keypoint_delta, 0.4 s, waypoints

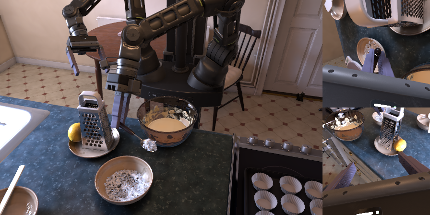R -265 477 902, 37 58 -73, -79 -21 -57, 110. L -131 501 606, -17 80 -58, 50 58 65, 13. Camera 1551, 0 59 81, 100 0 0

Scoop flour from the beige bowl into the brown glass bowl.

R500500500500500500500500500 L498480557517496493534510505
